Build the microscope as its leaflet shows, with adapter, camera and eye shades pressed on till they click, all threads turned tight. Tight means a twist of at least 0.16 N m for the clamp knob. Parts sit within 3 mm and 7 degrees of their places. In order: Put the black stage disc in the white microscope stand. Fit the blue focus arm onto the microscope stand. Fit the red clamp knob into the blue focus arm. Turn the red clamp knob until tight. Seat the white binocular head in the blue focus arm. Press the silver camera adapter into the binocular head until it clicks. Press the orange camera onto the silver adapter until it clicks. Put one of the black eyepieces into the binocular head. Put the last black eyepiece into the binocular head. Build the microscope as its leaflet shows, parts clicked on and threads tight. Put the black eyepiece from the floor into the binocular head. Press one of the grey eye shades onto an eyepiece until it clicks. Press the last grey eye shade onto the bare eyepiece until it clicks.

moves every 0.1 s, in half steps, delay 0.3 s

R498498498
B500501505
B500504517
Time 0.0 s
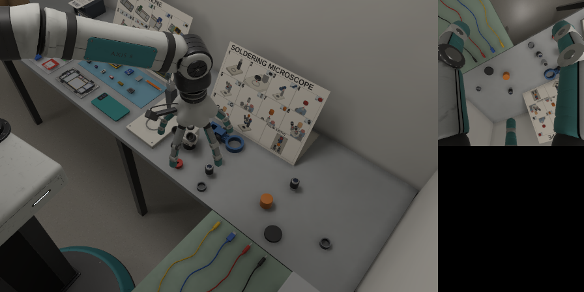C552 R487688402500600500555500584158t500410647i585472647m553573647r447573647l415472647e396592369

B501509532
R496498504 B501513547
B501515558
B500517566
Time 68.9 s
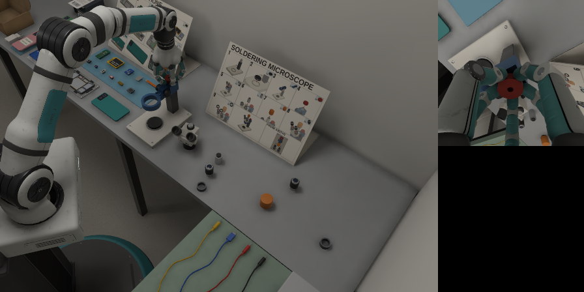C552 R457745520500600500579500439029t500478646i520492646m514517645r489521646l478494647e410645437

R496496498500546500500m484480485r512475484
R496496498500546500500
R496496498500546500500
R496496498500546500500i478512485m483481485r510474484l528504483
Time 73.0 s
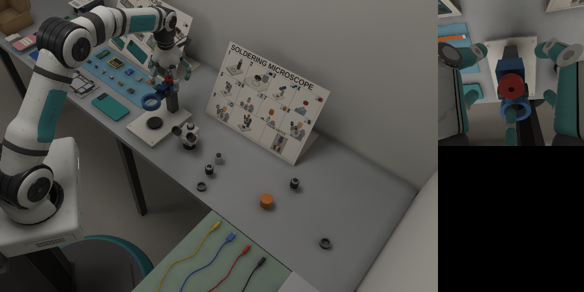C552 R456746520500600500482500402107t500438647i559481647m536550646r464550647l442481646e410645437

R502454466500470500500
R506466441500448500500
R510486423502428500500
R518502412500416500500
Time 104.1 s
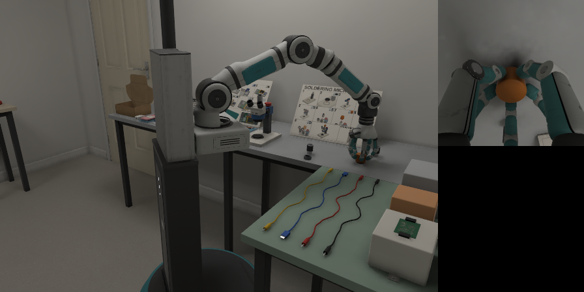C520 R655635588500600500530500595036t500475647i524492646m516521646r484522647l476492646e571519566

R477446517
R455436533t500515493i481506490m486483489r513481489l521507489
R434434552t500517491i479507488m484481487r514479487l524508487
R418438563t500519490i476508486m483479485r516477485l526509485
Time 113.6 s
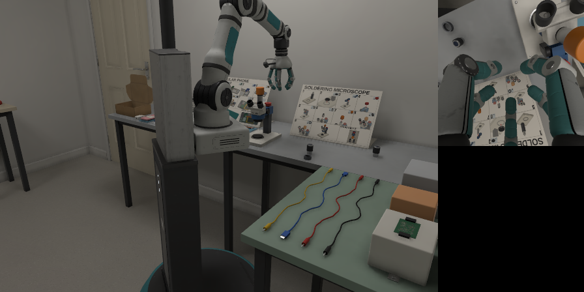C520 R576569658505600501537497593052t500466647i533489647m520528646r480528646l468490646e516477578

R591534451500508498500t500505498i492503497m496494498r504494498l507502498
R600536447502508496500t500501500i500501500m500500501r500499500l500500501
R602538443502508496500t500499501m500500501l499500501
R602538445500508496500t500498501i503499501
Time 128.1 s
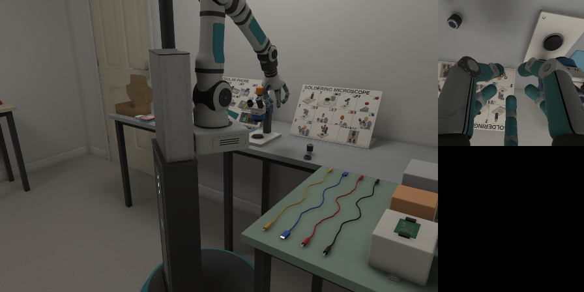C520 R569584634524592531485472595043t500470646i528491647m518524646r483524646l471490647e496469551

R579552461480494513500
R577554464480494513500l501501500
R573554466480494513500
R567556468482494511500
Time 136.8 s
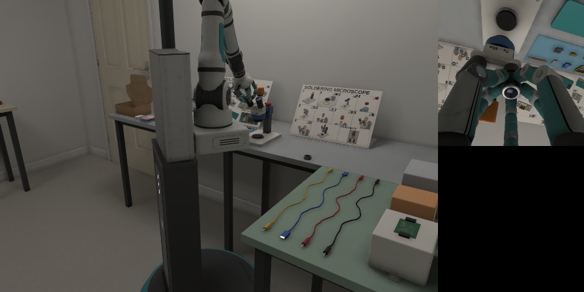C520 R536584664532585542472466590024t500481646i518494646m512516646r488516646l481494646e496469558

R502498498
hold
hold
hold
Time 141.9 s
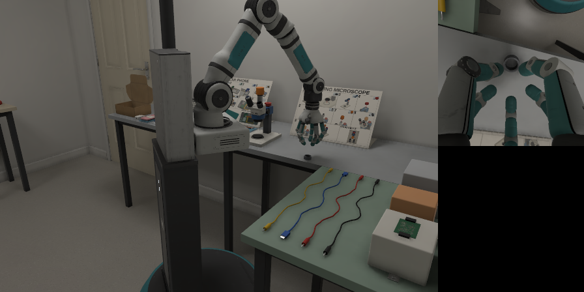C520 R601621602500600500479500598046t500469647i530490646m518525646r482525646l471491646e538484570

R498528498
R498542498
R500550498
R498554498
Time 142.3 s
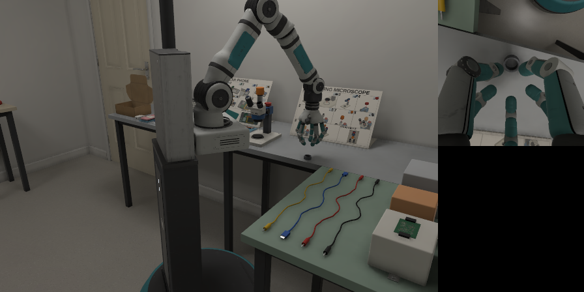C520 R600622602500600500479500598046t500469647i530490646m518525646r482525646l471491646e539485570

R498550498
R498536498
R500522498
R500510498
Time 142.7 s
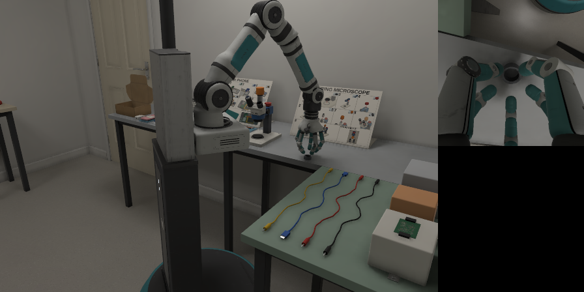C520 R600633602500600500479500598046t500469647i530490646m518525646r482525646l471491646e545490573

hold
hold
hold
Rt500503500i497501500m498498500r501498500l502501500
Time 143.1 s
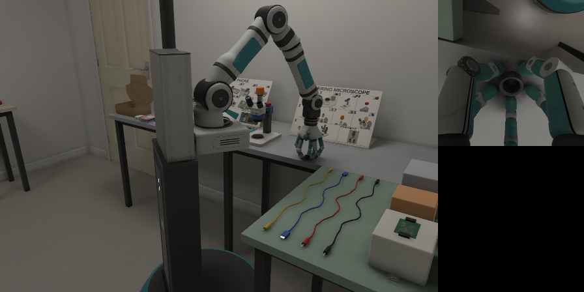C520 R600639602500600500479500598046t500469647i530490646m518525646r482525646l471491646e548493575

R498498498t500505500i496501500m497497500r502497500l504501500
Rt500505500i496501500m497497500
Rt500505500i496501500m497497500r502497500l504501500
Rt500505500i496502500m498496500r502497500l504501500
Rt500505500i496502500m498496500r502497500l504501500
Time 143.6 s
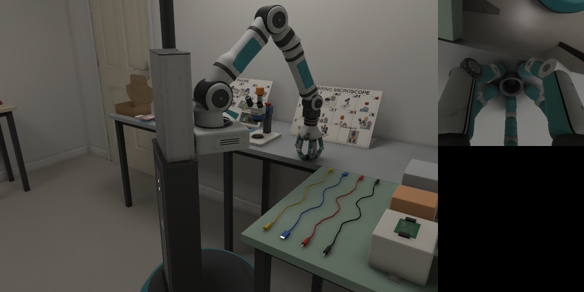C520 R600639602500600500479500598040t500473647i527491646m517523646r483523646l473491646e548493575

Rt500503500i495502500m499498500r503497500l504501500
Rt500499500i495501500m501500500r503497500l504501500
Rt500502499i498500499m499498499r501499499l501500499
Rt500509496i491503495m493490495r505492496l508503496
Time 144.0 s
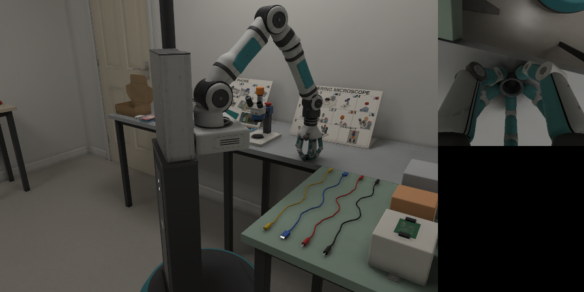C520 R600639602500600500479500598033t500478647i523493647m515520647r485520646l477492646e548493575

Rt500515493i483506490m488484490r510486491l516505491
Rt500517491i478507487m486481487r513482488l521507488
R498486498i480507488
R498468498l521506488
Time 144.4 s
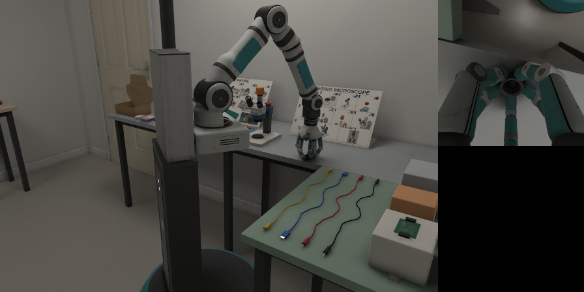C520 R600639602500600500479500598030t500479647i521493646m514519646r486519646l478493646e548493575

R486448504502500498500
R465432517506502494500
R447424528510504492500t500511495i487504493m491487493r510488493l514504493
R435424534512504492500
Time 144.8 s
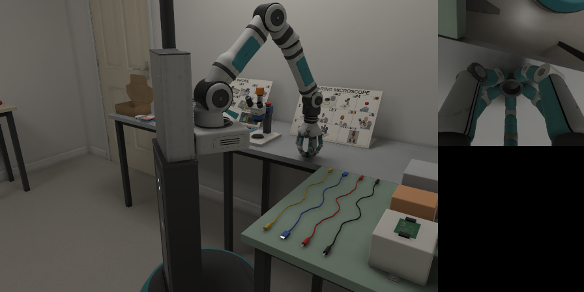C520 R600635602500600501479500598029t500480646i520494646m514519646r486519646l479494646e546491574

R429428536514504492500t500512494i486504492m490486492r510487492l516504492
R427430538516506491500t500513493i483505491m488484490r511485490l518504490
R427430540516506491500t500515492i481506489m486483488r513483488l520505489
R429430544516506491500t500516491i480506488m486482488r513482488l521505488
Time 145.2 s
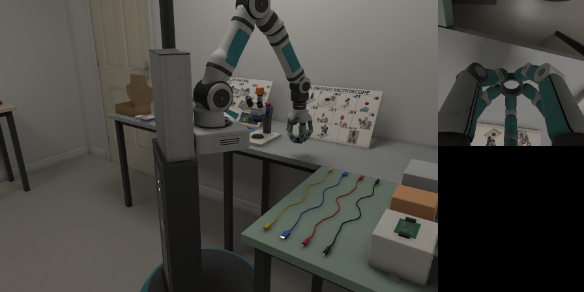C520 R588619609507599508481494598029t500480646i520494646m514519646r486519646l479494646e531480570

R431432548516506491500
R434432550516504491500
R436432552516504491500
R438432554516504491500
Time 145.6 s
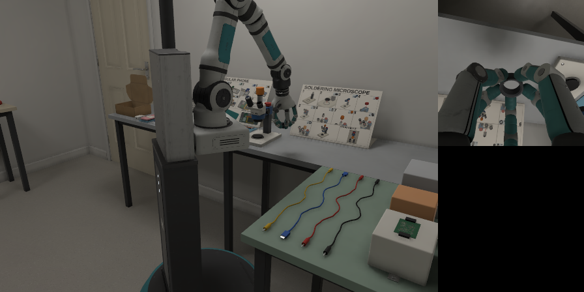C520 R573604619515597519485484598029t500480646i520494646m513519646r486519646l479493646e511472561

R438432556516506491500
R440434560516506491500
R444438562518504493500
R448444564518504493500
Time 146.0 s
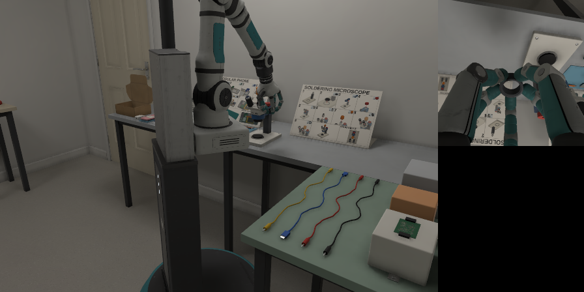C520 R560591630522594528487475596029t500480646i520494646m513519646r486519646l479493646e496469550

R460462559514504494500
R477490547510502496500t500511494i487504493m490488492r510488492l515503492
R491504528
R498504510
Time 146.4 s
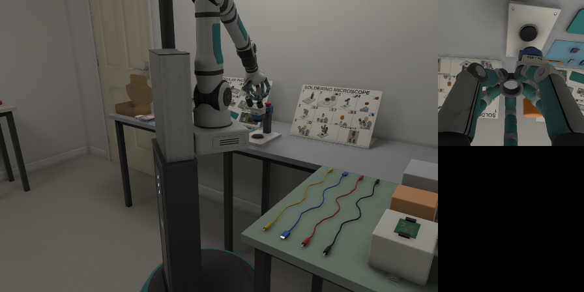C520 R547576645530587539488463592029t500480646i520494646m513519646r486519646l479493646e491469542

R500500500502500500500l515504492
hold
hold
R502500498t500518490i479507487m485481486r515481486l523506486
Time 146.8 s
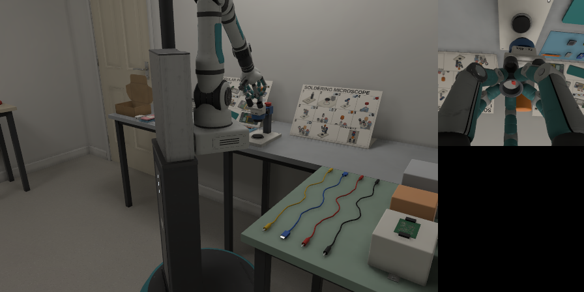C520 R545576651532586541489461591029t500479646i520494646m513519646r486519646l479493646e493469545

R506502500t500524486i471510480m480474479r520475479l531509479
R508506502t500524485i470510479m480474478r521474478l531509478
R506508502
R504508502l531509478
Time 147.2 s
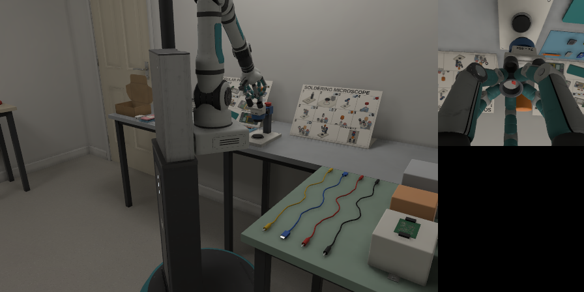C520 R545576651532585541489460591028t500480646i520494646m513519646r486519646l479493646e493469545

R504508502
R504508502
R504508502
R504508502
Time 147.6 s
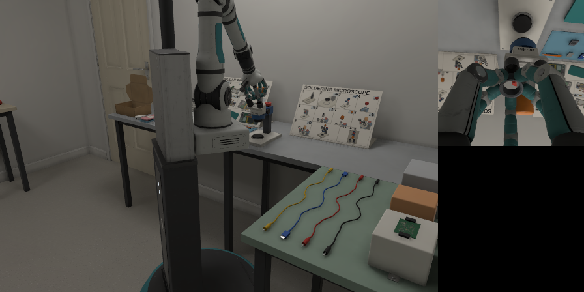C520 R546578652532585541489460591028t500480646i519494645m513519646r486519646l479494645e493469547

R504508504
R504508504
R502508502
R502506502
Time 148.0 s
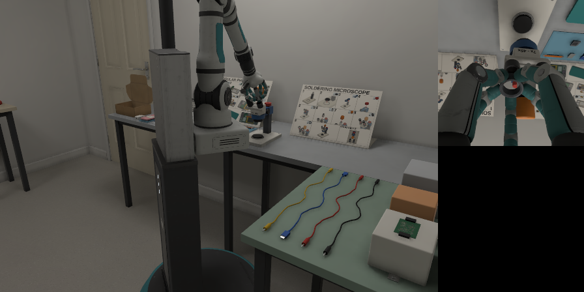C520 R547580653532585541489460591028t500480646i519494645m513519646r486519646l479494645e494469550

R504506502
R504508502
R504508502
R504506502
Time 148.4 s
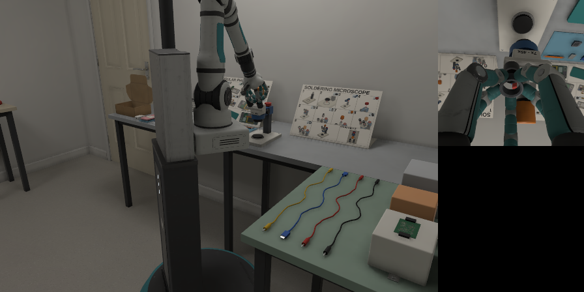C520 R548583654532585541489460591028t500480646i519494645m513519646r486519646l479494645e495469552

R502502500m479474478l532508477
hold
hold
R487466482t499521487i473508482m481476481r520476480l529507480
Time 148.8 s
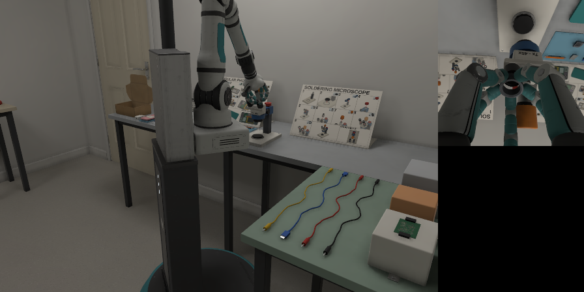C520 R549584655532585541489460591028t500480646i519494645m513519646r486519646l479494645e497469554

R479440471t499518490i477507486m483480485r518480484l526506484
R483454477t499517490i478507487m484481486r517481485l524506485
R494486490t499518490i478507486
Rt499516492i480506489m485483488r515483487l522505487
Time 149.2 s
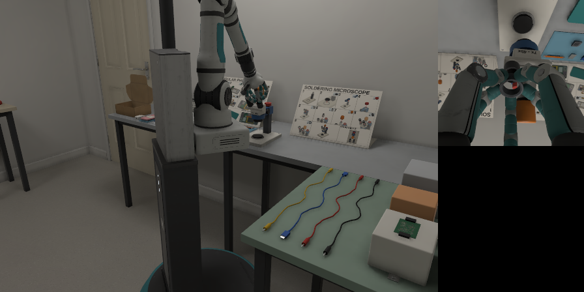C520 R547580653532585541489460591028t500480646i520494645m513519646r486519646l479493645e495469551

Rt499513494i485505492m487486491r513486490l518503490
Rt499512494i485504492m488487492r513487491l517503491
Rt499512494i486504492r512487491
Rt499512494m488488492l516503492
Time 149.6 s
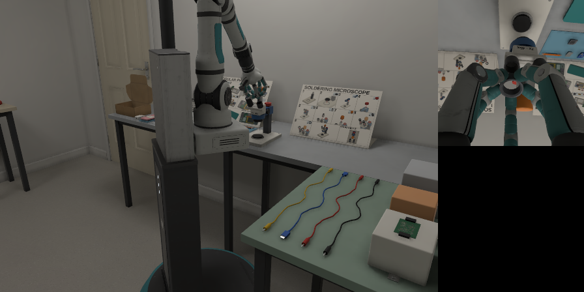C520 R545576651532585541489460591029t500480646i520494646m513519646r486519646l479493646e493469545

Rt499512494r512488492
Rt499511494i486504493
Rt499511494m489488492r511488492
hold
hold
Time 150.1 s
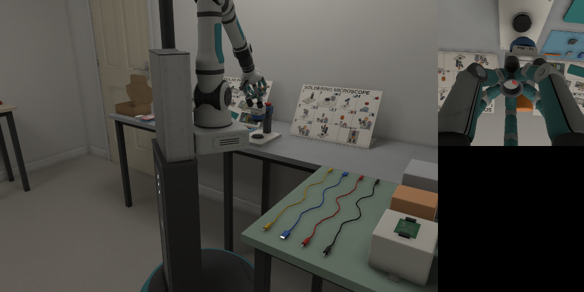C520 R546576651532585541489460591029t500479647i520494646m513519646r486519646l479493646e493469545

R502502498t499517491i478507487m484481486r516481486l523506486
R500506498t499523485i471509479m479474478r521475478l531509478
R500508498498500498500t499524485i470510478r521474477l532509477
R500508500t499523485i471509479
R502508502t499523486m479474478l532508478
R504508504
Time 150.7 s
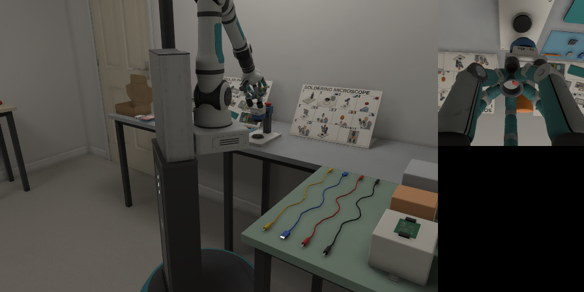C520 R546577651532585541489460591028t500480646i520494646m513519646r486519646l479493645e493469546

R504508504
R504508502
R504508502
R504508502
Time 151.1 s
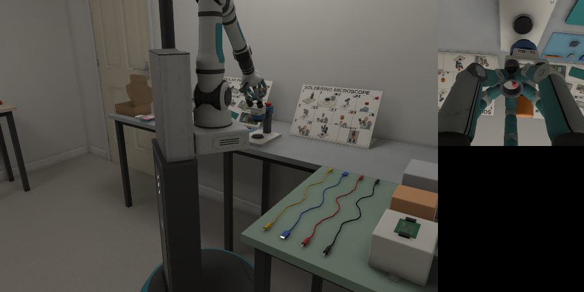C520 R546579652532586540488461591028t500480646i519494645m513519646r486519646l479494645e494469548

R504508502
R504508502
R504508502
R504508502
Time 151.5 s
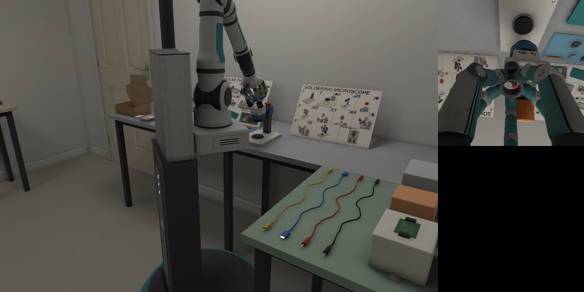C520 R547582653532586540488461591028t500480646i519494645m513519646r486519646l479494645e495469551

R504508504
R504506502
R502502500
hold
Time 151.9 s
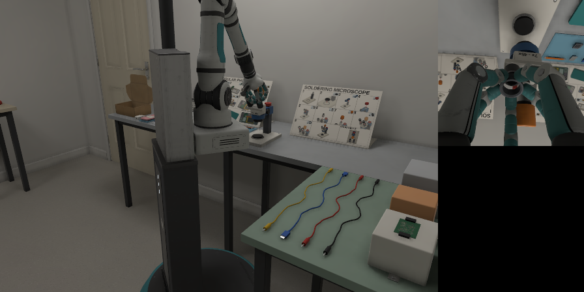C520 R548584654532586540488461591028t500480646i519494645m513519646r486519646l479494645e496469553

hold
R500500498t499524485i469510478m477473476r523473475l533508476
R502504500t499524484i469510477m477472475r523472474l534508475
R504506502t499524484
R504508504t499525484
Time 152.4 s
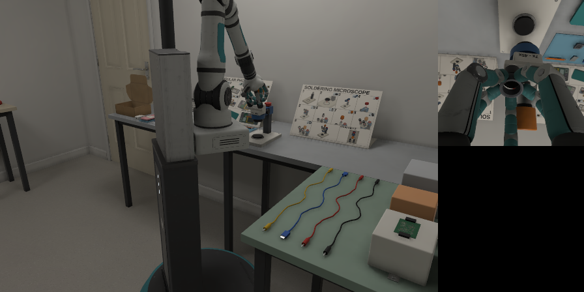C520 R548585654532586540488461591028t500480646i519494645m513519646r486519646l479494645e496469554

R504508502t499526483i467510475m476471473r524471472l536509473
R504512504t499529479i464512470m474468468r526468467l539511467
R506516506t499532476i461513465m472465463r528465462l542512462
R506520508t500534474i458513461m474463460r527464462l543514461
